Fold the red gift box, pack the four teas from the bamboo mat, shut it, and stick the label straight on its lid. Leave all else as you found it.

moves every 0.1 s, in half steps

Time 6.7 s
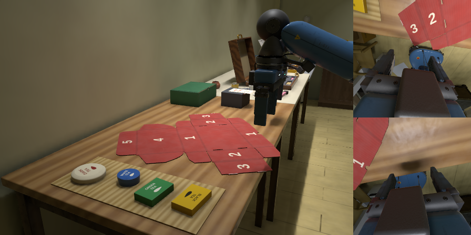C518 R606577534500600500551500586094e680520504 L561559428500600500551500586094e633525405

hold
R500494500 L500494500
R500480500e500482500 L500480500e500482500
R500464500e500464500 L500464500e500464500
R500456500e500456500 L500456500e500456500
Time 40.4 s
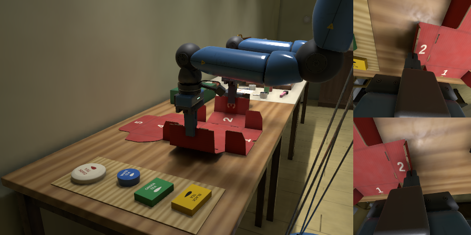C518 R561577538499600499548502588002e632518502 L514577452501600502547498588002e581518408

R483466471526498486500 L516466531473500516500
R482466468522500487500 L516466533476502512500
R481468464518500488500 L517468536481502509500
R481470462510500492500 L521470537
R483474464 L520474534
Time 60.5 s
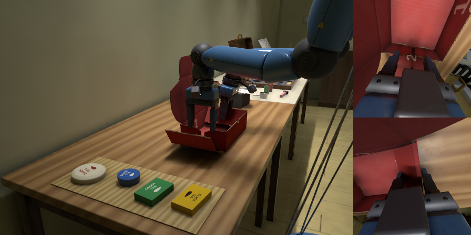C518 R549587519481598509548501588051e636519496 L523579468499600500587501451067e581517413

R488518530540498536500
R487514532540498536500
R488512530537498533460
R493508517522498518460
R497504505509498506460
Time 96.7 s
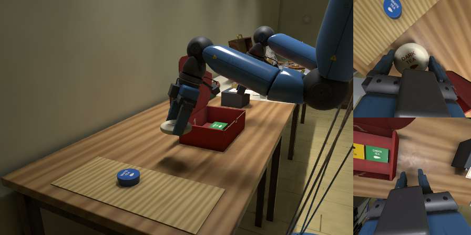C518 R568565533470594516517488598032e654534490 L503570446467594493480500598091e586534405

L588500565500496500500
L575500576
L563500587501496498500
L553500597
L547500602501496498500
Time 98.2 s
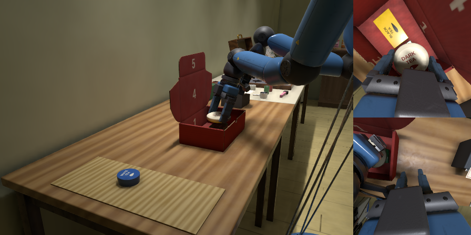C518 R568565533470594516517488598032e654534490 L541585507468594491473500596091e584526436

L501528498499498502505
L498514499
L500504500500500500500
L501472498
L499426498
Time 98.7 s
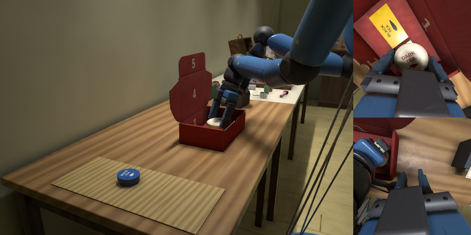C518 R568565533470594516517488598032e654534490 L541587507467594491472500596094e584525436

L491416481
L479436455501496498500
L466464427501492496500
L456480409504494493500
L452494400502494492500
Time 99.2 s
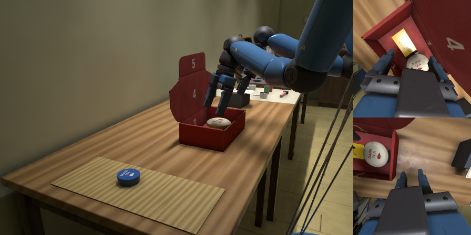C518 R568565533470594516517488598032e654534490 L534573492470595491469499595094e584529425

L453496398501492496500
L455494399501492496500
L454494401501494496500
L454494401499494496500
L454494401499492496497
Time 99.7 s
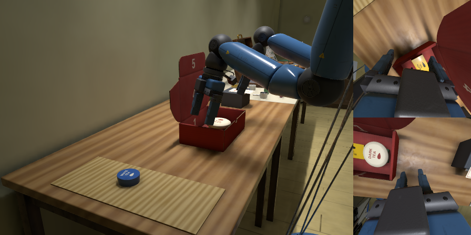C518 R568565533470594516517488598032e654534490 L521571465475596491463499593094e586533410

L444496406501492496500
L431502417501492496500
L423504425501494496500
L417506430501494496497
L415506432501492496500
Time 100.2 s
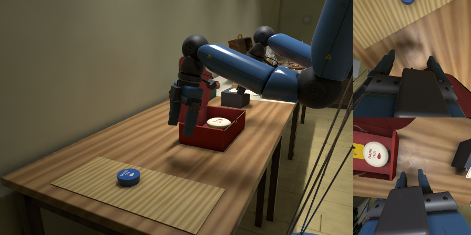C518 R568565533470594516517488598032e654534490 L502571442480598492457499590088e581533407

L415504432501492496497
L415504430501494496500
L415506430501494496497
L419518433501494498500
L425534439501496498497
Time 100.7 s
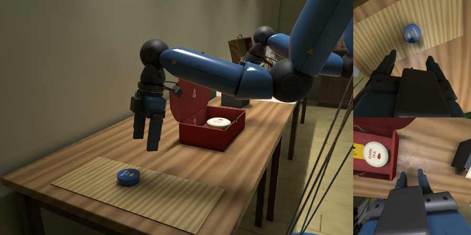C518 R568565533470594516517488598032e654534490 L479574422485599492451499587082e564528407

L444536454
L469522475
L489510493
L498502499
hold
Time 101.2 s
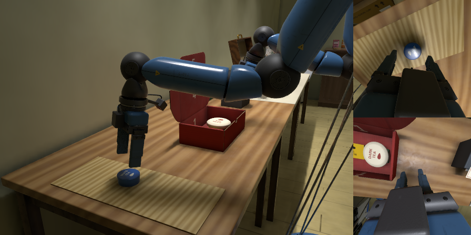C518 R568565533470594516517488598032e654534490 L471580416486599492451500587079e558526406

hold
L499506502500500500503
L496540501
L492572500
L496570499
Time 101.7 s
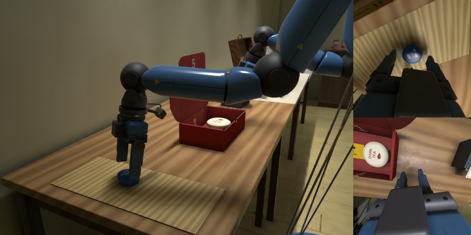C518 R568565533470594516517488598032e654534490 L470588416486599492451500587082e557525406

L500550500
L500526500
hold
hold
L502498499500500500497
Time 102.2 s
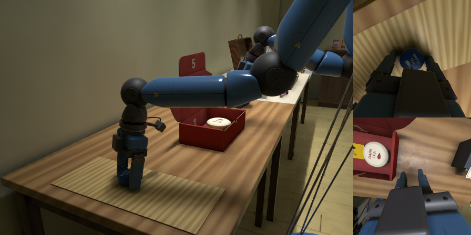C518 R568565533470594516517488598032e654534490 L470595416485599492451500587082e556525406

hold
L500500500
L500500500500500500497
hold
L500500500500500500497
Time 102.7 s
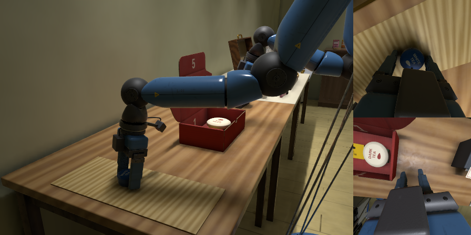C518 R568565533470594516517488598032e654534490 L470595416485599492451500587076e556525406

hold
L500500500500500500497
hold
L500498500499500502497
hold
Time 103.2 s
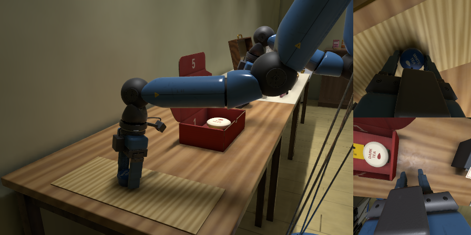C518 R568565533470594516517488598032e654534490 L470595416485599492451500587067e556525406

L502500501500500500497
hold
L500500500500500500497
hold
L500500500500500500497
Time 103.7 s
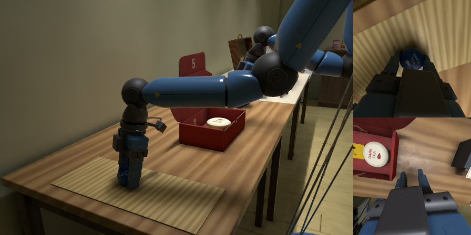C518 R568565533470594516517488598032e654534490 L470595416485599492451500587061e556525406

hold
L500500500500500500497
hold
L500500500500500500497
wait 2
L500464500
L503428503
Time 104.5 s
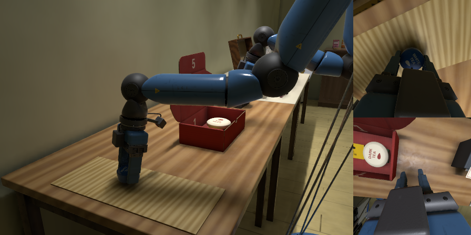C518 R568565533470594516517488598032e654534490 L470590416485598492451500587059e557525406

L521414516500502500500
L541416532500506500500
L556426546500508500500
L566440555501508498500
L575468561499508498500
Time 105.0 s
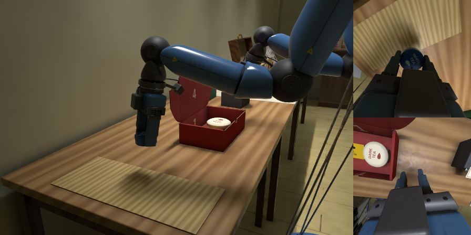C518 R568565533470594516517488598032e654534490 L483571427484599493456499590059e566529407

L581490567500508500500
L587500571500508500500
L587500571501508498500
L587500571501508498500
L585500570500508500500
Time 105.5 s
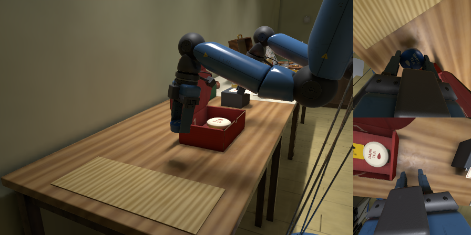C518 R568565533470594516517488598032e654534490 L507570446484598493463500593059e580532408

L577500577500508500500
L570498585502508499500
L560500593502508499500
L548500598501508498500
L545502601501506498500
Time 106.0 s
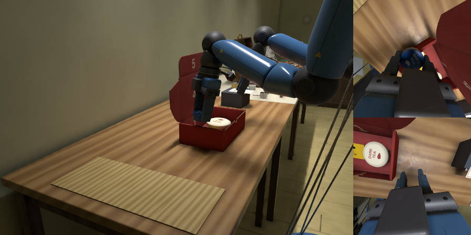C518 R568565533470594517517488598032e654534490 L524570471484598495470500595059e583532413

L542508598500506500500
L533534577
L521564551502502499500
L512576524
L504574507
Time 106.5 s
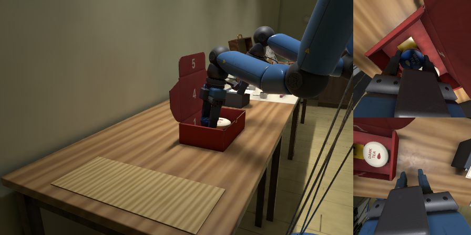C518 R568565533470594516517488598032e654534490 L530584486484599495472500596059e582530421

L500554500
L499530498502500501513
L500512500
L500504500
hold
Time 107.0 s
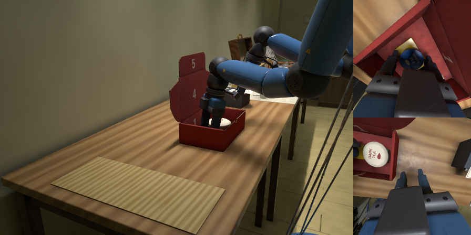C518 R568565533470594516517488598032e654534490 L530591486484599496472500596072e582531420

L500492500
L500452500
L499414498500502500500
L496416484497516503500
L494438469497532505500
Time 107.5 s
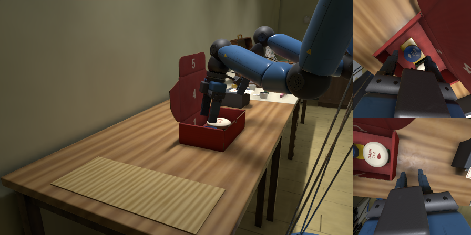C518 R568565533470594516517488598032e654534490 L530575483482598497481500598072e582531420

L490460454496546507500
L486476444495556509500
L485482440495560511500
L486482443495560511500
L486482443495562511500
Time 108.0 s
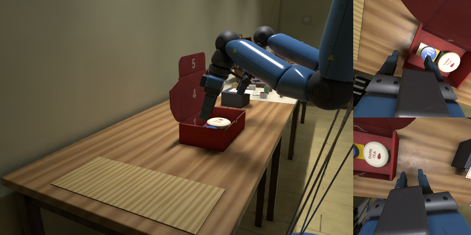C518 R568565533470594516517488598032e654534490 L526568468473596506534504594072e589534407

L486482443497562512500
L488482443495560511500
L489484447495558511500
L493490465498540508500
L496496482497518503500
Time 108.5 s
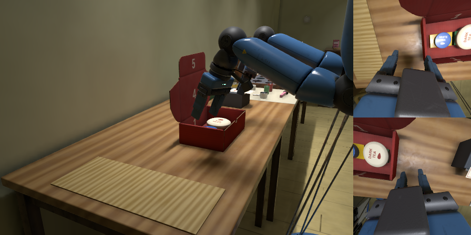C518 R568565533470594516517488598032e654534490 L523564455470594517573511568072e598534396

L497498495498506501500
hold
hold
hold
B499499500
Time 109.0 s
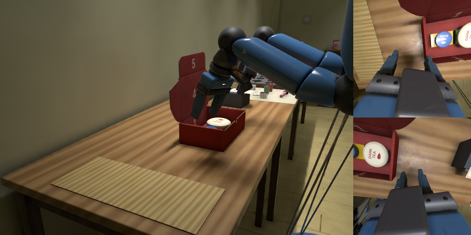C518 R568565533470594516517488598032e654534490 L523564455470594517574511567072e598534396

B491496501
B478491501
B466486502
B462484503
B465485503
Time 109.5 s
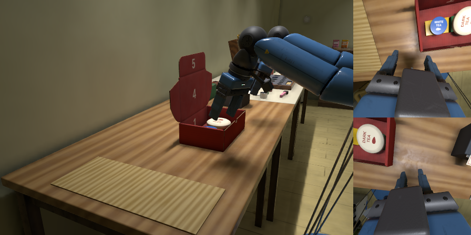C518 R583565531470594516516488598032e667534489 L539564452470594516573511567072e612534395

B475489501
L491504502 B489495500
hold
hold
hold
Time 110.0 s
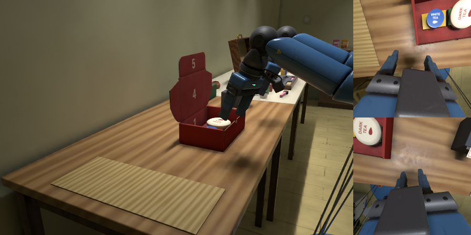C518 R587566531470594516516488598032e674534488 L543565452471594516573511567072e620534394

hold
hold
hold
hold
L496502501
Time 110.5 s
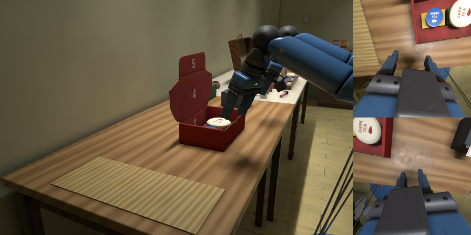C518 R588565530470594516516488598032e674534488 L544564452470594516573512567072e620534394

hold
R493496502500496500503 L494496500500504500497
R468474512500476506500 L464476503505526503500
R438452523499454512500 L428454507511550507500
R424444529499442512500 L411446509511558507500
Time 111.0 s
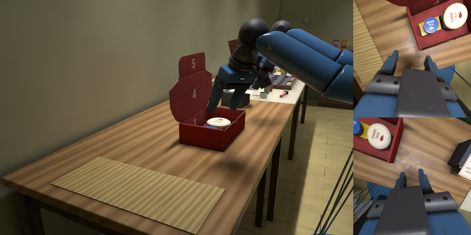C518 R579558534462592508493489599035e667534491 L533557453473592529587511547069e614534398

R419444530501442513500 L408448511511560507500
R419444530501442513500 L408448511511562507497
R424444527499442512500 L413446508511560507500
R427450524499442510500 L422452514509560506497
R430458523502440507500 L430460523505562505500
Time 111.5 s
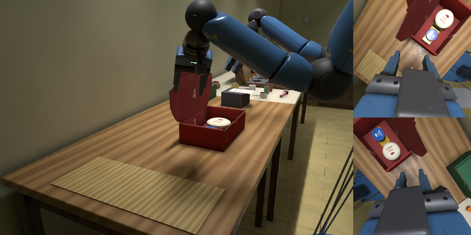C518 R557544541455588483442486580035e644529508 L510544457491587548599514492063e586528406

R432472521506440502500 L439472535497562505497
R435486518507442496500 L449486544493558504500
R445502510504458493500 L464502540494542500497
R462512504500476494500 L480514530493524496500
R480512499499486496500 L491512518495512497497
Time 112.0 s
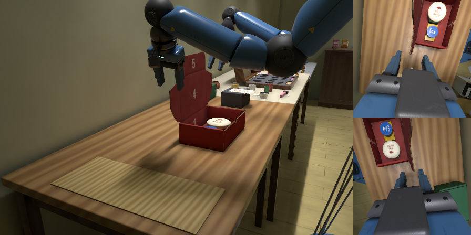C518 R542543545469590469415487550035e625517520 L499543467511590543588512453054e565516415

R490506497499494496500 L495506511498506499500
R496502499501498498500 L499502504500502500497
hold
L500500500500500500497
hold
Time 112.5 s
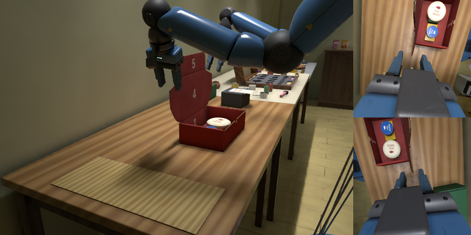C518 R541544545470590469413488548035e622515521 L498544468512590542587511451048e563514416

L500500500499500502497
hold
L502498499500500500497
hold
L500500500500500500497
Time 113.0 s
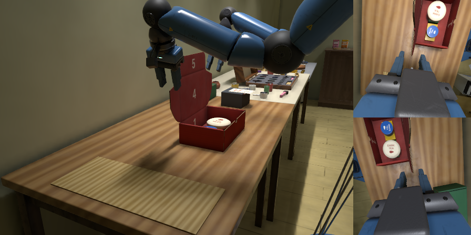C518 R541544545470590469413488549035e622515521 L498544467511590542587512451039e563514416

hold
R499506498499500498500 L501506502499500498496
R493530486494500490500 L508528508494498490500
R489548478490500485500 L512546516490498485500
R491542481491500487500 L510542517491498487500
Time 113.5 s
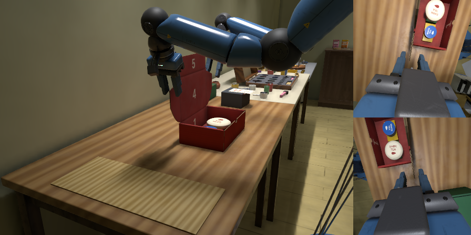C518 R540551541477590464413498549035e620514521 L500551470518591538588502452035e562513418

R492526490496502493465 L505526512496498493465
R497512495 L503512503
R503502497501500498500
L502498499500500500500
hold
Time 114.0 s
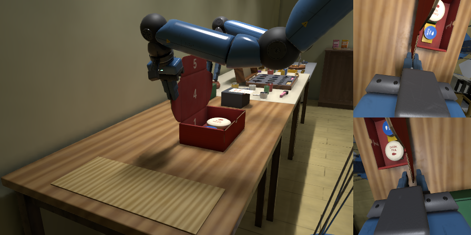C518 R539553540480591463413500549017e619513521 L501553471520591537588500452006e562512419

hold
hold
hold
R502500499499504502500 L502498499500496500500
R510500494501524504500 L512498495501476502500
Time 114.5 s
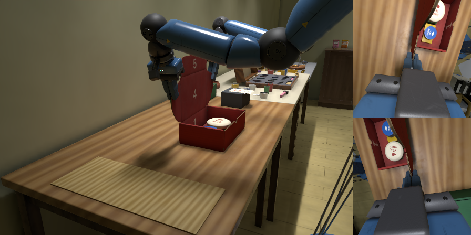C518 R539553540477591464415500552006e619514521 L501553471519591537590500456006e562512419

R518500486501542504500 L521500491503456505500
R524500481503550505500 L527500491505450505500
R522502479503552505500 L531500494505450505500
R516502477500552506500 L530500498505448503500
R513502476498550508500 L526502503505448503500
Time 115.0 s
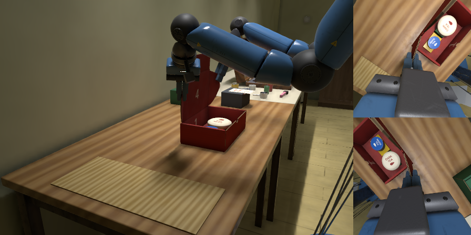C518 R545553536459589481449495586006e634525511 L508553468494590544600505503006e579525412

R511504476498550508500 L526504505507450504500
R509504473498550506500 L528504505507450504500
R510506472498550508500 L529504506508450502500
R508506471499550510500 L527506509510450503500
R505508472499552510500 L526506511511450505500
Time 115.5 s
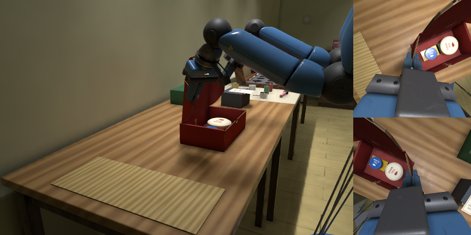C518 R548554530448585503496494600006e647531500 L515554469469586542587507550006e596531408

R503508474497550510500 L524508511511450505500
R501510473497550512500 L524508513511450505500
R499510473497550512500 L521508514512450503500
R498512475496550514500 L521510514514450504500
R500514475497546518500 L522514512516454509500
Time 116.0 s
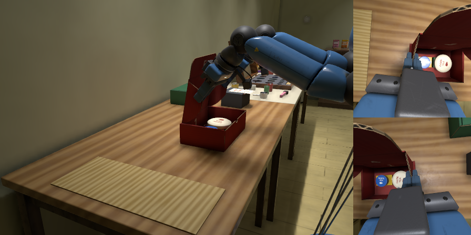C518 R549556523445579528544499590005e655533493 L521556472447579532553502585006e608533404

R508524477503534528500 L524522504522466518500
R516532479512522534500 L525532498523478529500
R521540483519510538500 L525538492523490537500
R522544487521502539500 L523540490523498539500
R519542491521498537500 L520538489521502539500
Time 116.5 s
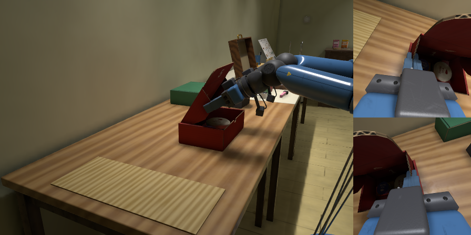C518 R554564518426549545555505584002e675534491 L527564470422550538541496591006e623534388

R515536490517498527520 L517532492516504533500
R508522492509498513500 L511518497
L504506501501502504500
R500504500501500498500
hold
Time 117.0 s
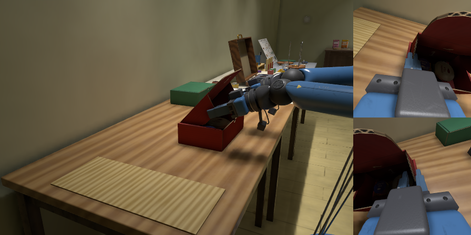C518 R556567517421539547553505585022e681533491 L529567469418539542544496590002e627533383

hold
R507496496500500500513
R539480479503496497500
R564464463510488492500
R555456463525476478500
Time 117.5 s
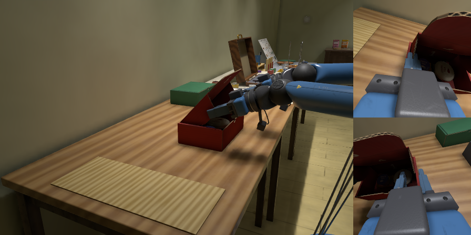C518 R565562512420540544547497588035e689532492 L529567470418539542544496590002e627533383

R535454468537464464500
R523456469542458459500
R522458471544458458500
R520456470544458458500
R516454471542458458500
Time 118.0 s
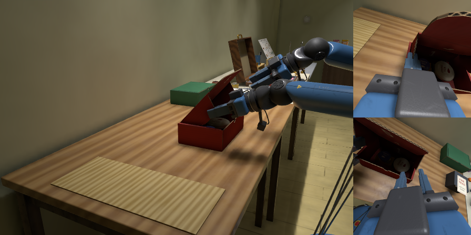C518 R572550503424556533501451587035e695530494 L529567469418539542544496590002e627533383

R495454472542458458500
R475452470544458458500
R468452471544458460500
R468452471542458459500
R466456474539462461500
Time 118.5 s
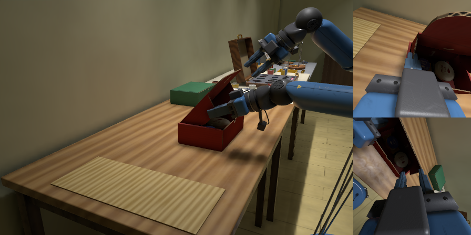C518 R566536495436571530448431551035e674534492 L529567469418539542544496590002e627533383

R463466478534468468500
R466484489520482480500
R472500497
R485504500
hold
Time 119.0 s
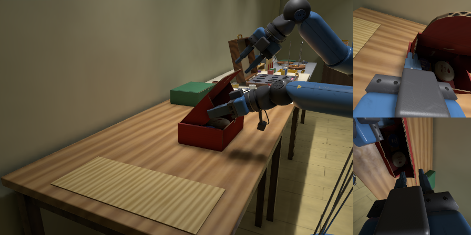C518 R559534493442574533435433536035e658534488 L529567469418539542544496590002e627533383

hold
R480516513498500499500
R460532525499500498500
R463532523
R478524513500500500465
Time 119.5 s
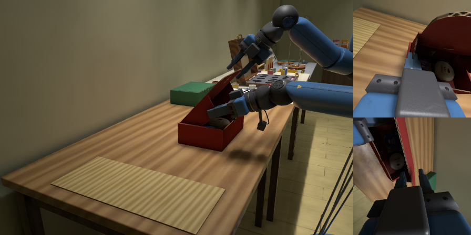C518 R552540497443575532434434537035e656533489 L529567469418539542544496590002e627533383

R490512506
R498504501
hold
hold
hold
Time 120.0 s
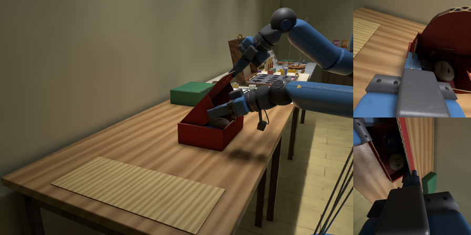C518 R552541497443575532434434537003e656533489 L529567470418539542544496590002e627533383

hold
hold
L501502498501500498520
hold
hold
hold
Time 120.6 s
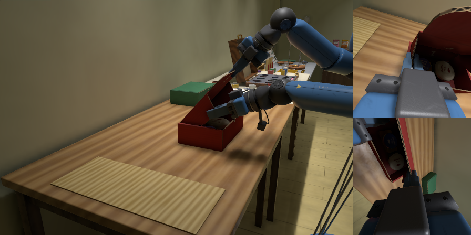C518 R551541498442575532434434536002e655533489 L529568469418540542544496590016e627533383

hold
hold
L505496497
R501500498498500499500 L530480481498504501500
L549464465493510502500
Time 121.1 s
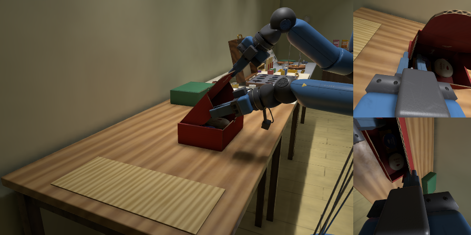C518 R551541497443575532434434536002e655533489 L533565466419540543546498589022e629532381

L525466461487514501500
L489472464482516497500
R500500500 L471474467481518495478
L467476475481522495500
L464474478478526496500
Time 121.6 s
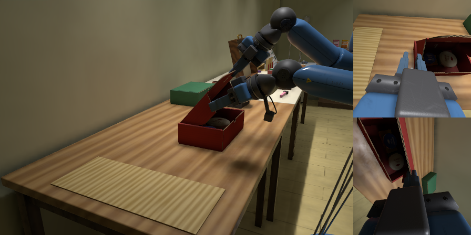C518 R551541497443575532434434536002e655533489 L529557457429550549561510579022e636531381

L450476493471532494500
L431478517461542492500
L419478530457548491500
L417480532455550490500
R500504500502500507500 L434490544454548488500
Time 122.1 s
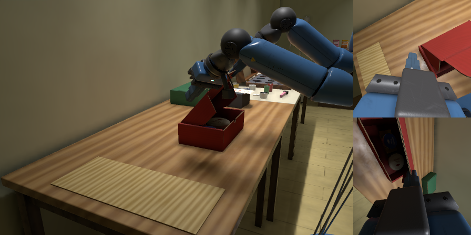C518 R551540497442575532434434536002e655533489 L510551463455574550588527540000e609534400

R502508499507500519500 L458504565456546488500
R506510500512500524500 L474514582457546491500
R506510500512500526500 L479516586457544491500
R504510499514500526500 L487518586459542491500
R502510499515500529500 L501524587463540492500
